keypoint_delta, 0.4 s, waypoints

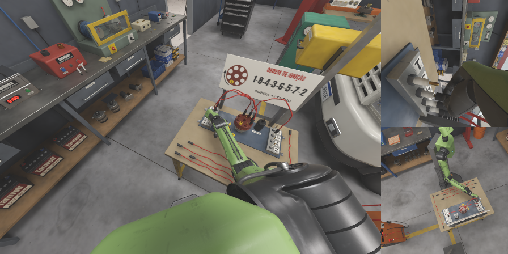R 170 699 584, 48 57 67, -80 -2 60, 0, tips 13 53 117, 14 71 126, 6 45 63, -10 43 56. Base. Head -18 56. Camera 800, 0 83 56, 100 0 0

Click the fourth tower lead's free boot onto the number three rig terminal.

R501504505502503495502504495t500499500i500503500m500500500r500498502 B500500500
